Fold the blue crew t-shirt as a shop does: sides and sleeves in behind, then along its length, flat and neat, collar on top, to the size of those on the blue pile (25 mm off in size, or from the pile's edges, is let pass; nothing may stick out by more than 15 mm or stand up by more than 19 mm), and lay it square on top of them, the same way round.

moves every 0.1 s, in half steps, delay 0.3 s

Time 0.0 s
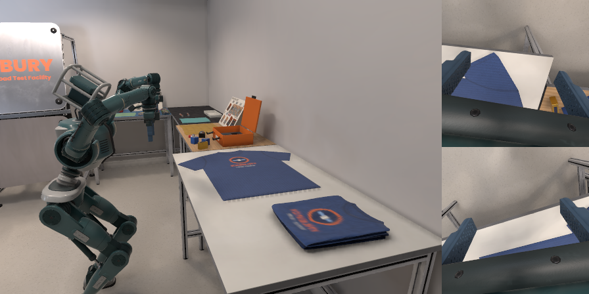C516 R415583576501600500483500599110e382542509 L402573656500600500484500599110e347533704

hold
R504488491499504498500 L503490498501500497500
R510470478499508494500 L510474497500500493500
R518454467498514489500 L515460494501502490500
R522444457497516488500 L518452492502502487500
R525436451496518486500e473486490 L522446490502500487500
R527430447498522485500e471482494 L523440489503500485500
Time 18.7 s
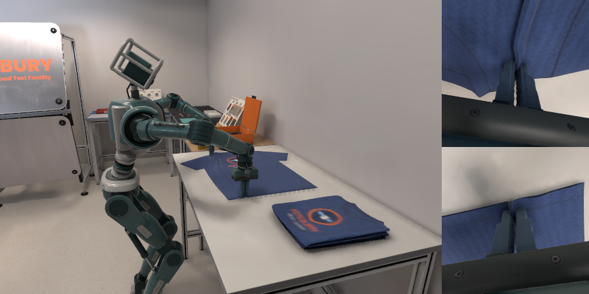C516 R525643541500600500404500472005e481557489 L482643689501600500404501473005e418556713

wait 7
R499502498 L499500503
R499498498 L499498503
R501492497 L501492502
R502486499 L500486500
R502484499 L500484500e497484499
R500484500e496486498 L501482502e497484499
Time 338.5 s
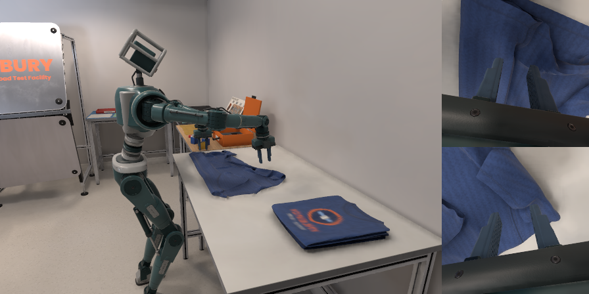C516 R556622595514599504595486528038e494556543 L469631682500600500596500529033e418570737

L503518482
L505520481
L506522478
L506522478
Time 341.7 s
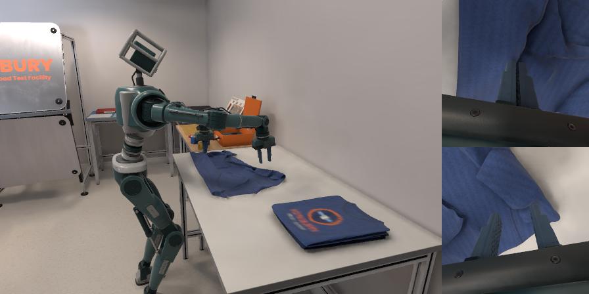C516 R556622595514599504595486528038e494556543 L472633675500600500596500529002e423573732

L504502502
L509504504
L508506502
L505508501
L504508502
L503510501
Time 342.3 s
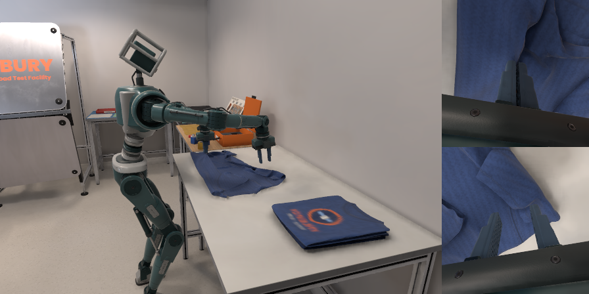C516 R556622596514599504595486528038e494556543 L473634675500600500596500529002e424573731

L500512500
L497512499
L495512499
L492512498
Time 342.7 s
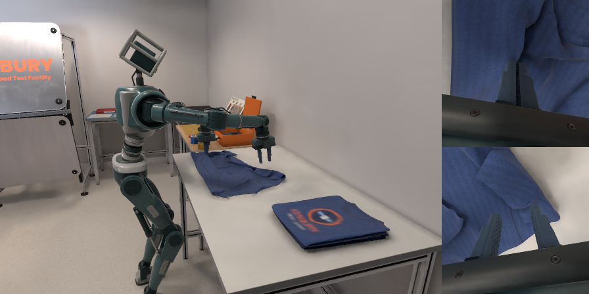C516 R556622596514599504595486528038e494556543 L474636675500600500596500529002e424574731

L492512498
L493510500
L492508498
L492508498
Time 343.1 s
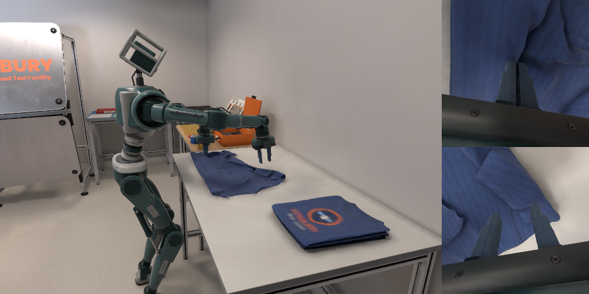C516 R556622596514599504595486528038e494556543 L472638675500600500596500529002e423575731

L491506496
L491506496
L493504500
hold
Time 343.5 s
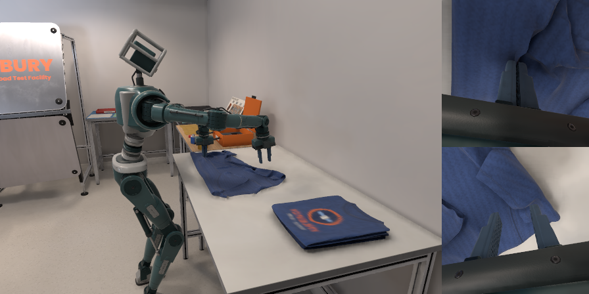C516 R556622595514599504595486528038e494556543 L471640674500600500596500529002e422576731

hold
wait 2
L504502500499500505500
L510500501496500509500
L511500503497500511500
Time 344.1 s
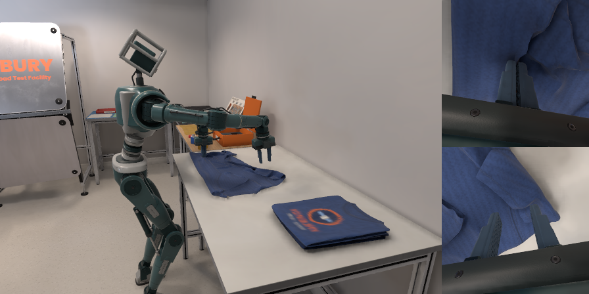C516 R556622595514599504595486528038e494556543 L470640674500600500596500529002e422576731

L512500505498500508500
L508500502499500505500
hold
hold
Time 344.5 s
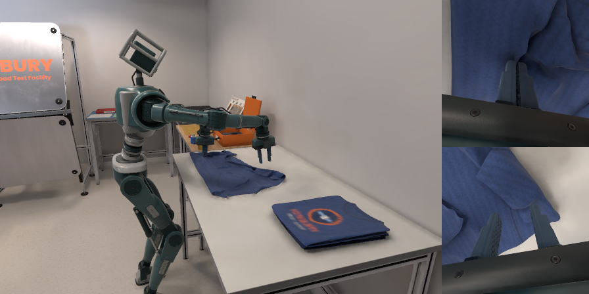C516 R556622595514599504595486528038e494556543 L472640675494600498596507529002e424576730

hold
L501500502500500500512
L503500501499500503500
L504500500
